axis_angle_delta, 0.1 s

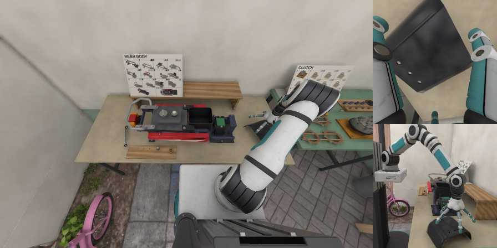R 523 -410 103, 0 0 -100, 94 35 0, 158, tips 0 -117 127, 98 -32 140, 68 94 130, -69 95 129, -98 -32 139. Base. Head 0 57. Camera 12 184 906, 54 0 -84, 0 -100 0

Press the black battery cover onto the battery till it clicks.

position: -0.1 0.0 -0.1; thumb: 0.0 -0.1 0.0; index: 0.0 0.0 0.0; middle: 0.0 0.1 -0.1; ring: -0.1 0.1 -0.1; little: 0.1 0.0 0.1
base: 0.0 0.0 0.0
